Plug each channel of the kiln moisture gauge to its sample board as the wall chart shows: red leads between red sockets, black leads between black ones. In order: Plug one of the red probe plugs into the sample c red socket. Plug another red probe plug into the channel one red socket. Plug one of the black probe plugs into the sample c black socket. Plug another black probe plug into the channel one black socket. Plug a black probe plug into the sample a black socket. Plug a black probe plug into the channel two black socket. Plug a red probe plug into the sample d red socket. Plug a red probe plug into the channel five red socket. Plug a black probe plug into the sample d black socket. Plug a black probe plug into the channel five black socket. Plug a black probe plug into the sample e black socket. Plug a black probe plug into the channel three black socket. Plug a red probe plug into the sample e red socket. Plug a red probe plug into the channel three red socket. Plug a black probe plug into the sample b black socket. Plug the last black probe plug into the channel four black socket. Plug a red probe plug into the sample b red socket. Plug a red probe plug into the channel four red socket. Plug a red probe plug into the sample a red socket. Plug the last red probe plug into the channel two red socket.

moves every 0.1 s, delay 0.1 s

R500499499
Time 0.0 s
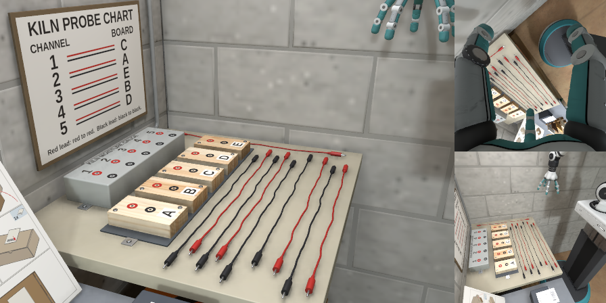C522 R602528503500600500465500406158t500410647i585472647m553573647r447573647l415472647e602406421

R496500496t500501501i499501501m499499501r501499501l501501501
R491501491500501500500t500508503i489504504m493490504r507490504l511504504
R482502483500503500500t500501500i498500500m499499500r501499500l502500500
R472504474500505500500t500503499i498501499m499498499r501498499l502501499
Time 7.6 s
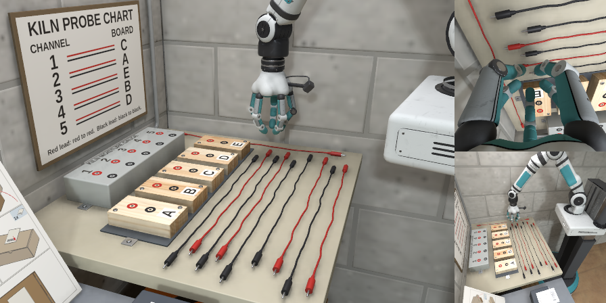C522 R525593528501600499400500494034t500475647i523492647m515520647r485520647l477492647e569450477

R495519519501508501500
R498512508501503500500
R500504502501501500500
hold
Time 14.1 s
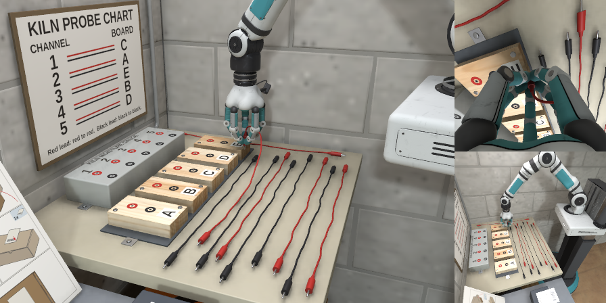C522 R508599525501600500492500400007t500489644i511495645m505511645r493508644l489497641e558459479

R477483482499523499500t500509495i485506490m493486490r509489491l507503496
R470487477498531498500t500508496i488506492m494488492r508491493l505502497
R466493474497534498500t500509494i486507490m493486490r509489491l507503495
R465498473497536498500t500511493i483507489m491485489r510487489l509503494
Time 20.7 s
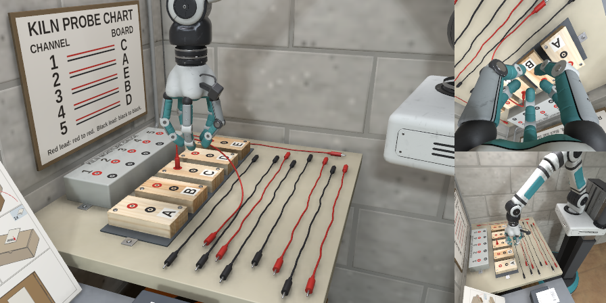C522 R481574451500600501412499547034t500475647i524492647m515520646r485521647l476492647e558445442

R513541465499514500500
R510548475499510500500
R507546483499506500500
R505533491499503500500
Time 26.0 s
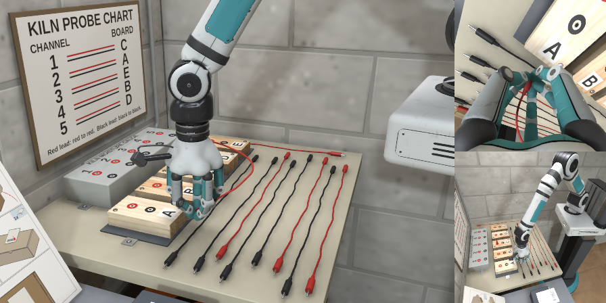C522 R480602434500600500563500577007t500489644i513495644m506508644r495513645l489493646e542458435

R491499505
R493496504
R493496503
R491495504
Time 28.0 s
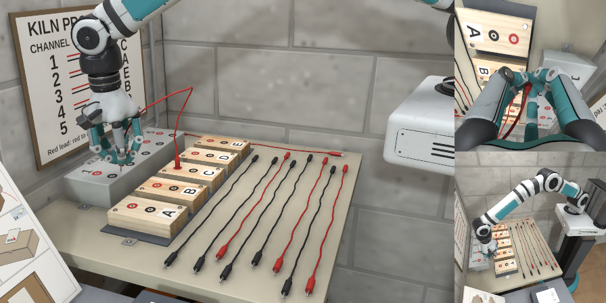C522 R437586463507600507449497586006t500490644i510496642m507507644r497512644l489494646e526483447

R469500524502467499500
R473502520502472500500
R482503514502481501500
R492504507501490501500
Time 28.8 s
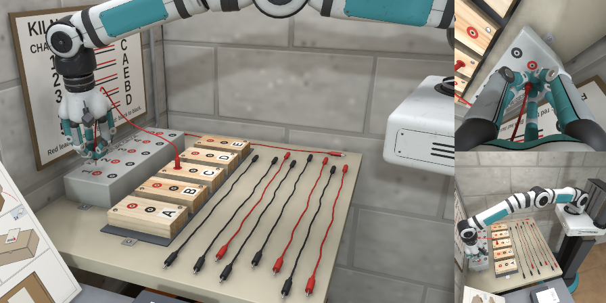C522 R424588473503599512417496555007t500489644i510496643m507507644r497512645l488494646e520502450

hold
R502499500
hold
hold
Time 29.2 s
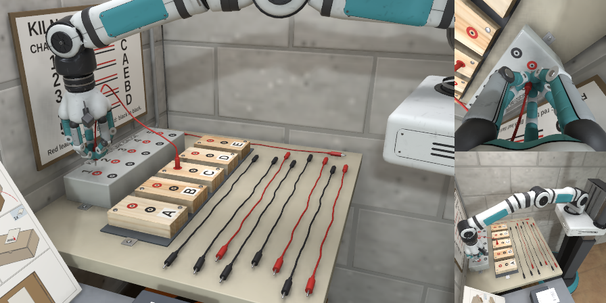C522 R424588473503599512417496556007t500489644i510496643m507508644r497512645l488494646e520502450

hold
hold
R502499500501499499500t500512493i488505492m488486488r508481487l520510486
R501501499503499499500t500516490i483506487m485482483r512477482l525511481
R501503498504500499500i482506487r512477481l525512480
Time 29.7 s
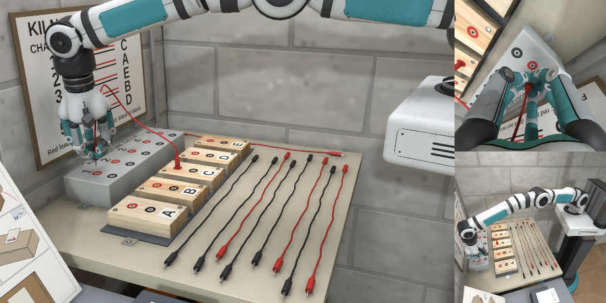C522 R424588473504599514416495555006t500490644i509496642m506507644r497512645l489494646e520504449

R502503497505501498500m485482483
R502503497506500498500l525511480
R502504497506500498500
R502503498506500498500
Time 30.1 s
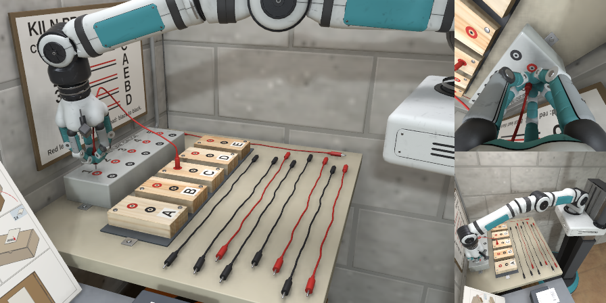C522 R423590472507597521416494555006t500490644i509496642m507507644r498512645l489494646e519508447

R502504499504500499500
R502504499502500499500
R502504500
R502505500
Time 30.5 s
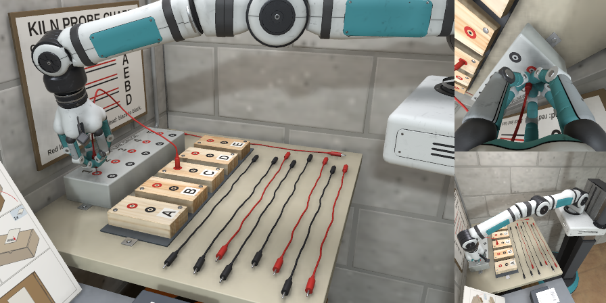C522 R423593472509596526416493554006t500490644i509496642m507507644r498512645l489494646e518515445

R503504500
R503505500t500518487i480507484m482480479r513474478l528512477
R502506500t500520485i477508481m480478476r515472474l531513473
R503507500t500523482i475509477m478476472r516469470l534513469
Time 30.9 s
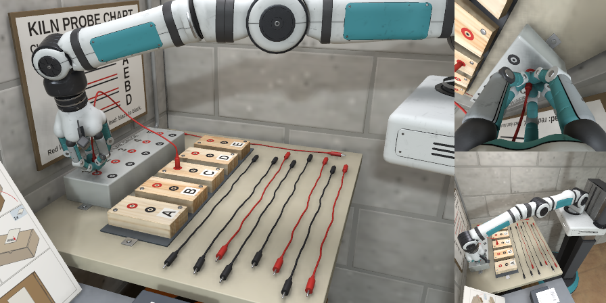C522 R423594472509596526416493554005t500490644i509496642m507507644r498512644l490494645e518516445

R503507501t500522483m479475472l533514470
R503508501
R502509500
R502511500500500500500
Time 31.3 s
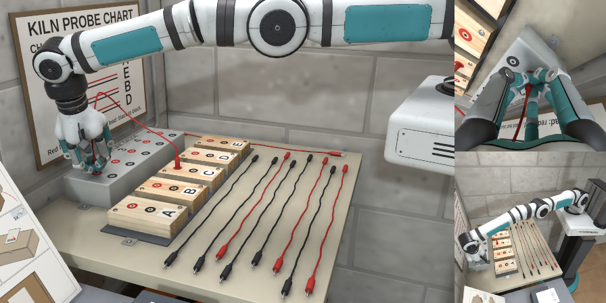C522 R423595472509596527416492554005t500491644i508497641m507507643r498512644l490494645e518519445

R503513500
R503515500
R502512500
R502513500
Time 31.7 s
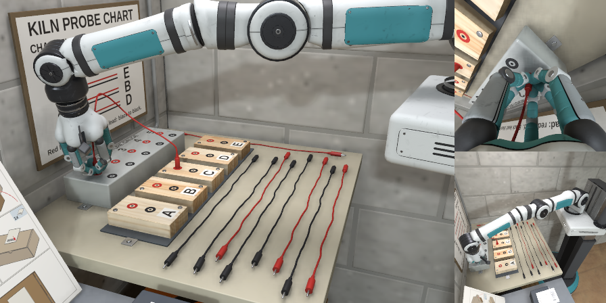C522 R423596472508596527417492554005t500491643i508497641m507506643r498512644l490494645e518520445

hold
hold
R502510501t500513492i485505489m488485487r509481486l520509485
R502507501t500501499i498501499m499498499r501498499l502501499
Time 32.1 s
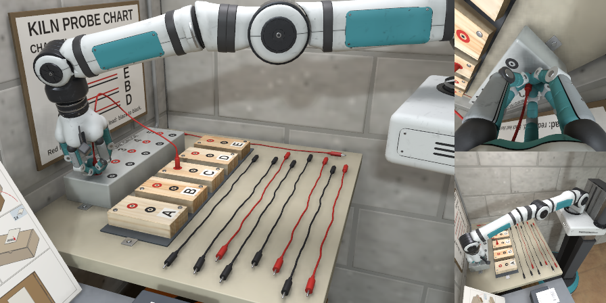C522 R423596472508596527416492554005t500491644i508497641m507507643r498512644l490493645e518521445

R502505501t500499500i501500500m500501500r501500500l499500500
R502502501r500500499
Rt500500499m500500499l500501499
R503498501t500500499i500500499m501500499r500500499l500501499
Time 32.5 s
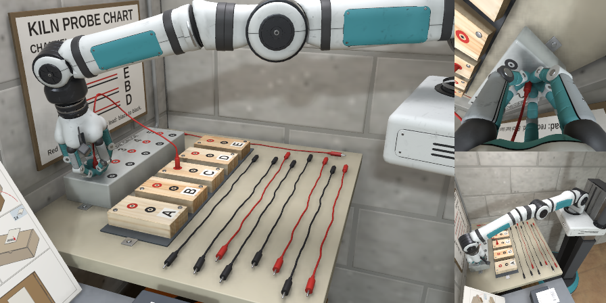C522 R423597471509596527416493554009t500488644i511496642m508508644r497514645l488492646e518520445

R503495500t500497500i503499500m502503500r498502500l497500500
R502489500499500501500t500491501i510497502m505508501r493505500l489500500
R502474500497500503500t500490502i511497504m505509502r492505501l488500500
R503460501496499505500t500491502i509498504m504508502r493504501l492500501
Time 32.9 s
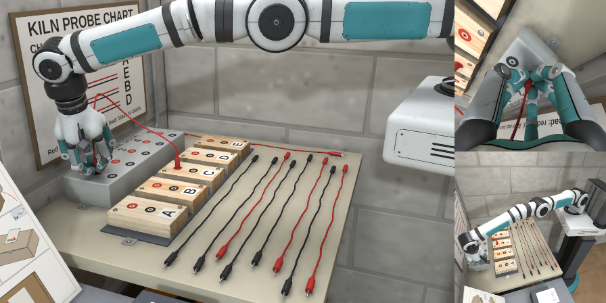C522 R423592472507597525417492555023t500480645i518493644m512515645r491518645l480492645e519510445

R504446501494499507500m503505502r495502502
R504439501491499509500r497501501
R503434502490500510500i501500501m501502501
R504434502490500510500
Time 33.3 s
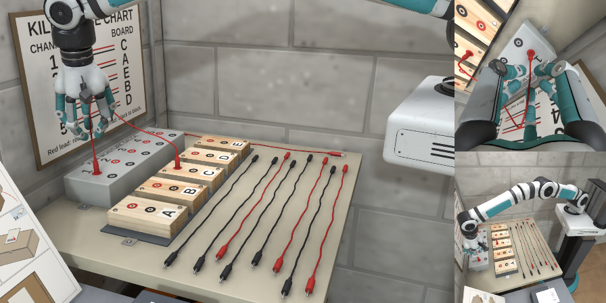C522 R424570472496599516417488554033t500476646i523493646m514519646r486520647l476492647e524489447

R511442505492498508500
R522454511493497505500
R537473518495495502500
R550488526497492500500
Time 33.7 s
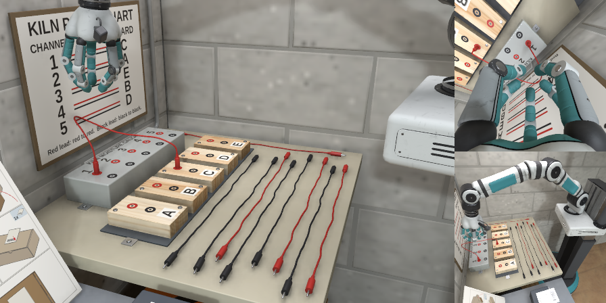C522 R430548475485599504417485553033t500476646i523492647m515520647r486520647l476492647e535468451

R558497529499491498500
R560500530500491497500
R561502530500491496500
R561502531500491496500
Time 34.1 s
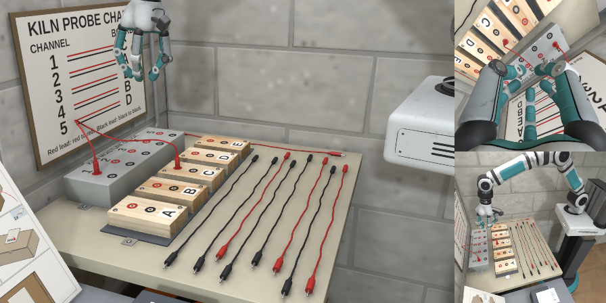C522 R455547487487599501410488541033t500476646i523493647m515520647r486520647l476492647e552452454

R561505531500491496500
R560509530500491496500
R558516529500491496500
R556522528501491497500
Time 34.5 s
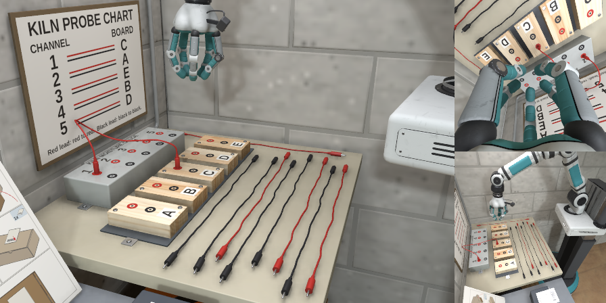C522 R481550500492600499404493528033t500476646i523493647m515520647r486520647l476492647e565444457

R553530526501492497500
R550536525501493497500
R546543523501493497500
R542547520501493497500
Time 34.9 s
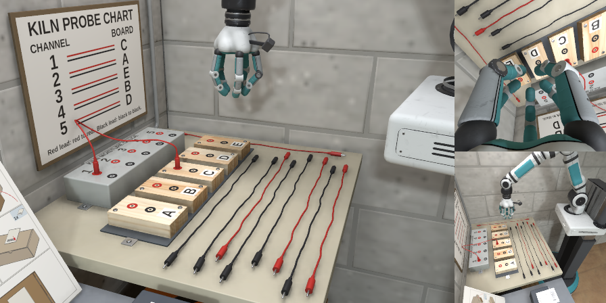C522 R503565511496600499401496517033t500476646i523493647m515520647r486520647l476492647e572442461

R538551519501494498500
R536553517501495498500
R531550514501496498500
R525544511501497499500
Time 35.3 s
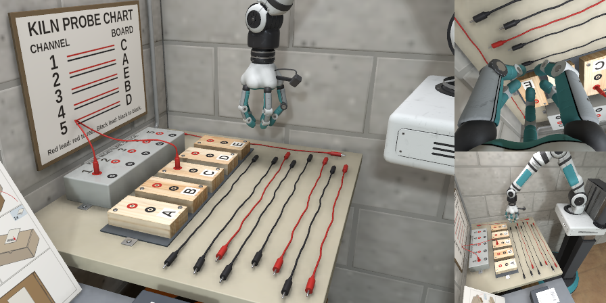C522 R520588519499600499400499508033t500476646i523493647m515520647r486520647l476492647e569447472

R516532507501498500500
R508519503
R503507501
hold
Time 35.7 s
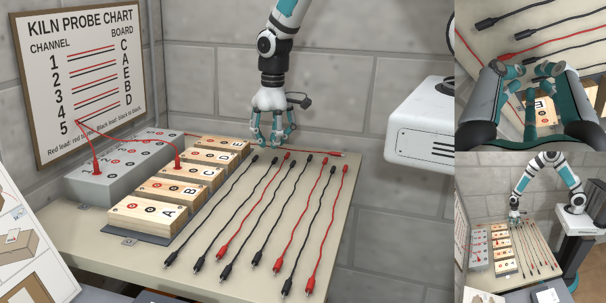C522 R525601522500600500400500505033t500476646i523493647m515520647r486520647l476492647e565454480

R501499500
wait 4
R500499499
hold
hold
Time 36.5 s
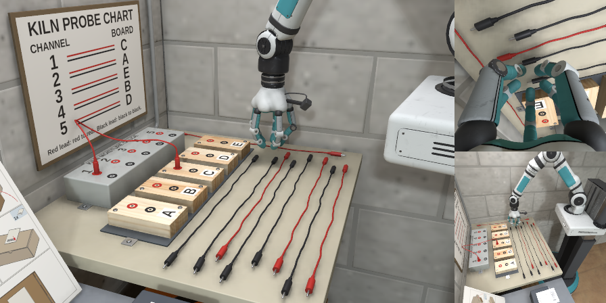C522 R525600522500600500400500505033t500476646i523493647m515520647r486520647l476492647e565454480

hold
R503504499
R505510497
R507514495
R507516495
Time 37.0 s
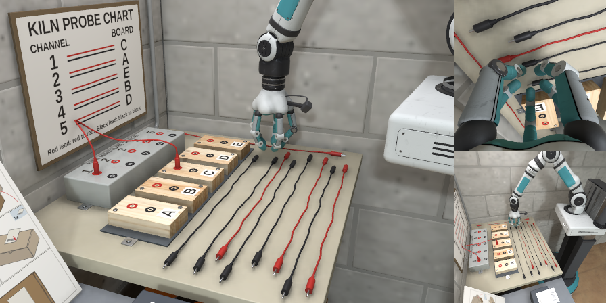C522 R526603521500600500400500505033t500476646i523493647m515520647r486520647l476492647e564456481

R506515496
R505513497
R503510498
R501508499
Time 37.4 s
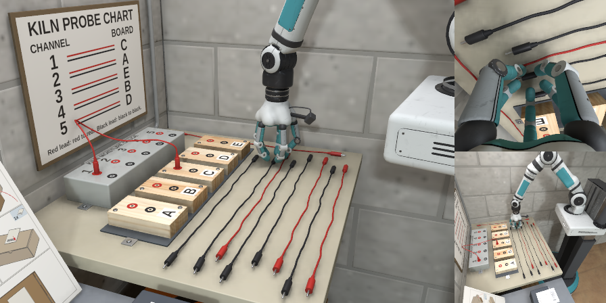C522 R528609520500600500400500505033t500476646i523493647m515520647r486520647l476492647e563458483

R501507499
R502508498t500499501
hold
Rt500501501i498501500m499499500r501498500l497500503
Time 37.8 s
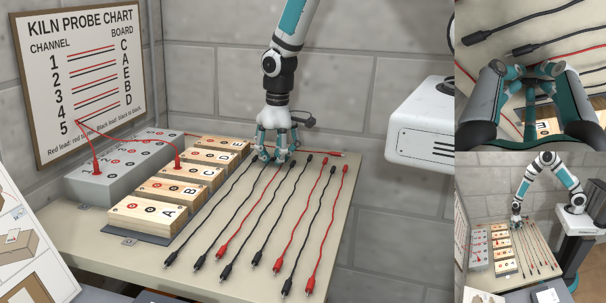C522 R528611520499600501400499505034t500476646i523493647m515520647r486520647l478492644e562459484

R501507497500500499500t500504500i495502500m497496500r503495500l501501502
R501507497502500498500t500507500i492503500m495493500r505493500l504502502
R501507497504500498500t500508500i495501500m494491500r503496500l507502503
R501508496504500498500i494502500m500500499r503495500l507502503
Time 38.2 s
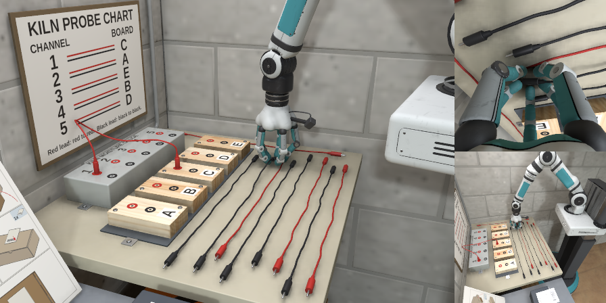C522 R528611520502600505400501506024t500480647i518494647m512517647r489515647l479493645e561459482

R502509496503500498500t500505500i499500499r503496500l508504501
R502510496503500498500t500504498i492503496m494493496r504494497l504503497
Rt500509495i484506491m488484492r509488492l512505493
Rt500514491i477508486m484477486r512483486l519507487
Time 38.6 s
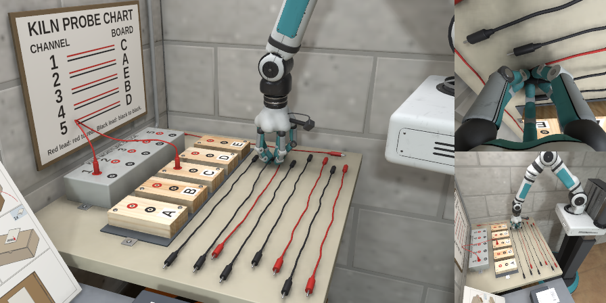C522 R528611520504599512400503506017t500486647i517494647m512517647r492511647l482493647e559459481

Rt500514492i477509486m486478486r513484487l522509487
R502508497m489480486l521508488
hold
hold
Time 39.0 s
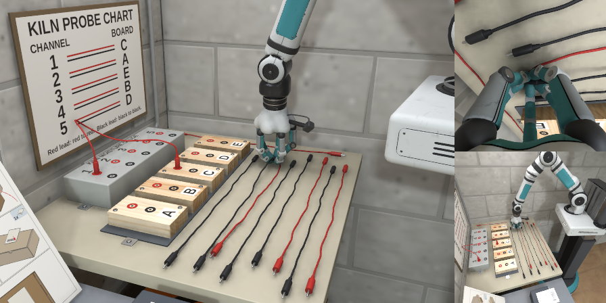C522 R528612520504599513400504506009t500489645i512493646m505513646r493509645l482493644e559459480

Rt500512492
hold
R502506497
R501502495496499501500
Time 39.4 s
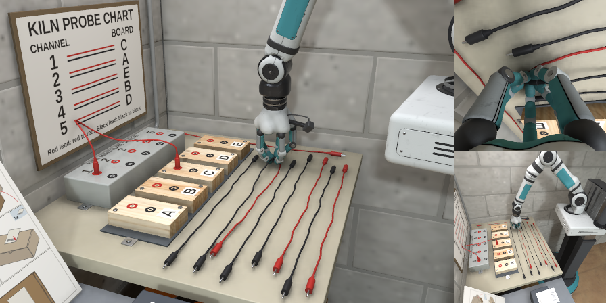C522 R528612520505599513400504506009t500489645i512493646m505513646r493509645l482493644e559459480

R499496491495499502500
R497488489494498502500
R495480486493494502500
R492475482493488502500
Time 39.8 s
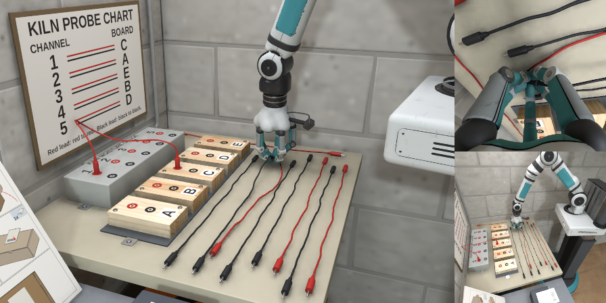C522 R527609517503600508400503504008t500489644i510492646m505513645r494509645l487496643e561457479

R490478483495481502500t500510494i483510488m492482488r510486489l513504492
R490487489497473501500t500512493i481510486m490481486r511484487l515505491
R491495494498468500500t500509495i484509489m492483489r509487490l512504493
R490499497499466500500t500508495i486508490m493485490r508489491l510504494
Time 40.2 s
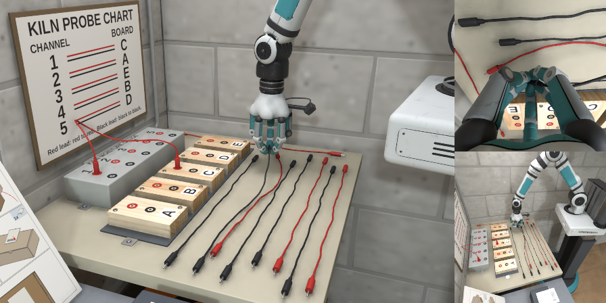C522 R523601510500600501403500476008t500489645i511493646m505513645r494509645l487496643e563452474

R491500497499466500500t500510494i484509489m492483489r510487490l512504493
R491500497500466500500t500511493i482510487m491481487r511486488l514505491
R491500496500465500500t500512492i481510485r511485487l515505490
R491500496500465500500
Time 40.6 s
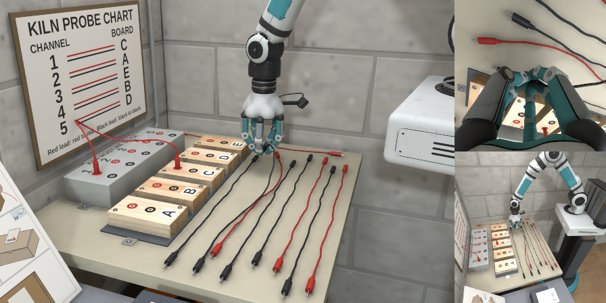C522 R518601509500600500428500431008t500489645i511492646m505513645r494509645l488496643e561453473

R491500497500466501500i481510486r511485488
R491499497500466501500
R490501499500471500500
R488504501500479500500
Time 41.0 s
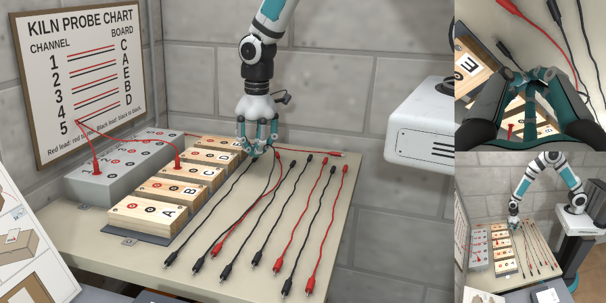C522 R514601507500600500473500404008t500489644i511493646m505513645r494509645l488496643e559454473

R487505503500488500500
R488504504500495500500t500509494i484509489m492483489r509488490l511504492
R489501505t500507496i487508492m494486492r508490493l508503495
R491498504
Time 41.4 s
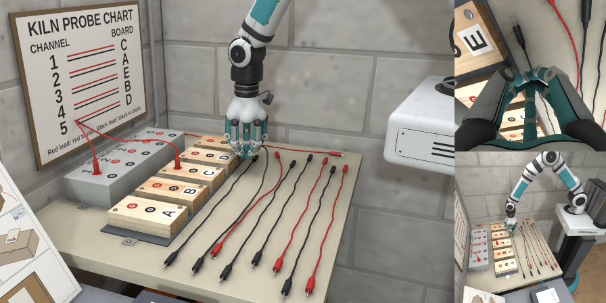C522 R507603509501600500494500400008t500489644i511492646m505513646r494509645l488495643e555458474

R493496503i487508491
R492495504t500509495i485508490m493485490r508489492l509504494
R493496504500500501500t500510494i483509488m492483488r510489490l510504493
R495497503t500507496i486508491m494486491r508490492l507503496
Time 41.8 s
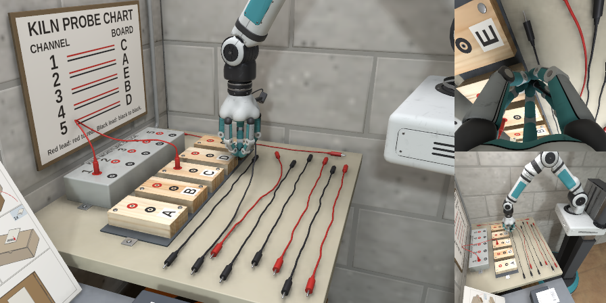C522 R504602510501600500494500400006t500490644i511493646m504512645r494508645l490496642e554459474

R497495502
R499492501t500508496i485508490m494485491r508490492l507503496
R501483500t500510494i483509488m493484489r509488490l509504494
R501471499500501500500t500511493i481510486m491482487r510486488l511504492
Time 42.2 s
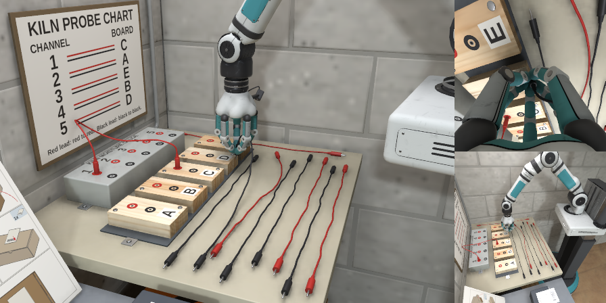C522 R502599511500600500494500400006t500490645i512493646m504512645r494507644l490496642e555457473

R499457498500502500500t500512493i480510486m491481487r511486488l512505492
R498446497500502500500t500507496i486508491m495486492r508491493l506503496
R493445494499504499500t500508495i485508490m495485491r508490492l507503496
R486452489499509498500t500510494i483509488m493483489r509488490l509504494
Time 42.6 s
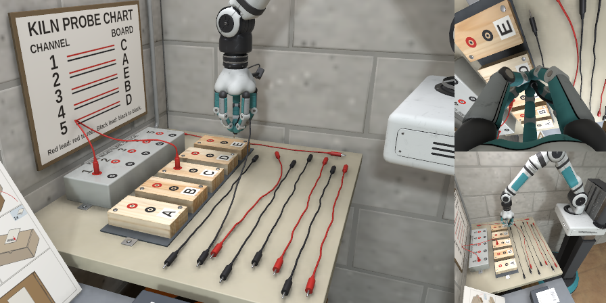C522 R501583510500600500492500400006t500490644i511493646m503512645r494507644l490496642e562449468

R474467480498516497500t500511493i481509486m492481487r511487488l511504492
R462484471497523495500t500512493i480510486m491481487r511486488l512505492
R457498467496526495500
R459507467495525496500
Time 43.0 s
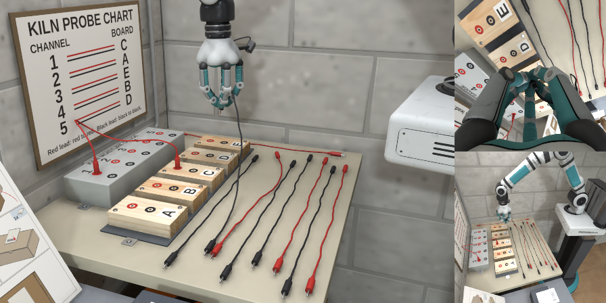C522 R490568502504600497469498405006t500490644i511493646m504512645r494507644l490496642e561448462

R469518474496520497500
R483533485498512499500
R493543494499506500500
R498546498499503500500
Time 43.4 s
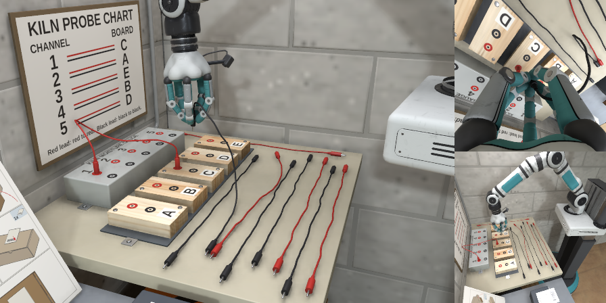C522 R476576490508599491442497418006t500490645i511493646m503512645r494507644l490496642e549457462

R500539499
R501525500
R501512500
R502504500500500501500t500509494i483509488m493483489r510489490l509504494
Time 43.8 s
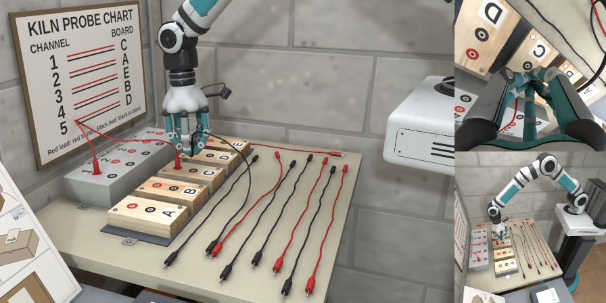C522 R475594489508599489440496420006t500490645i511493646m503512645r494507644l491496642e542466465

Rt500507496i486508491m495486492r508492493l506503497
Rr508491493
hold
hold
